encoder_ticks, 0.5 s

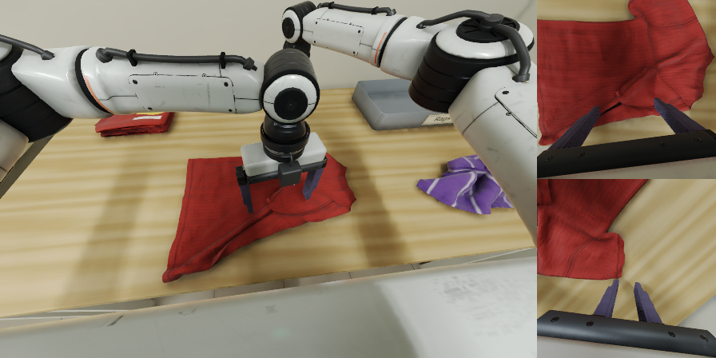R joints 96 10 -104 44 99 -80 -92, 654 -133 51, 13 0 -99, 81 58 10, 36. L joints 96 4 -91 101 96 -88 -75, 343 -57 63, 0 0 -100, 14 -99 0, 125. Torso joints 270. Base. Head -7 54. Camera 142 -9 429, 58 -7 -81, -12 -99 0
3144,2163,868,2544,3178,1140,996,36,3141,2096,1015,3201,3138,1044,1195,125,270,0,0,2048,1970,2667

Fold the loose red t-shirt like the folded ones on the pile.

3139,2178,881,2591,3191,1094,978,36,3132,2090,1007,3263,3123,1056,1288,125,270,0,0,2048,1971,2666
